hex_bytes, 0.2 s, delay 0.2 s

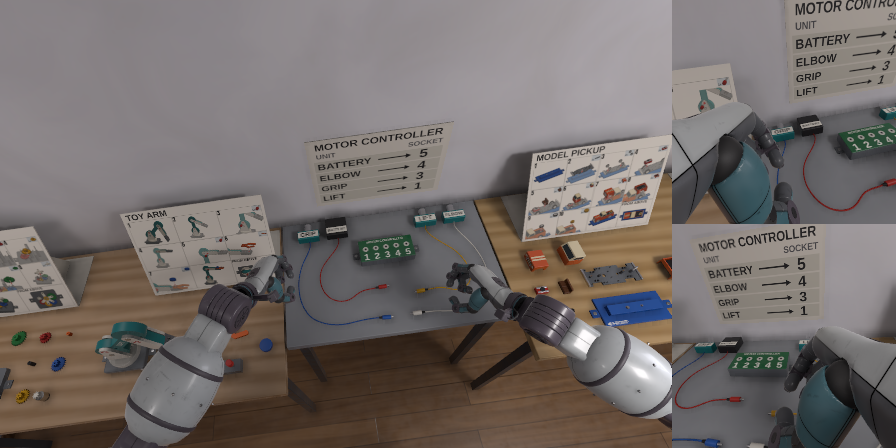R 233 929 373, -62 78 6, 3 -6 100, 12, tips 24 35 133, 26 80 135, 8 54 93. L -191 890 396, 44 89 8, 17 0 -98, 10, tips 24 -36 133, 26 -79 135, 9 -54 92. Base. Camera 1077, -7 83 55, 100 8 0

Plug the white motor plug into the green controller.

78E7D294388A77A7A9E94800800800800800800800800800800800800800800800E86800800800800800800800800800800800800
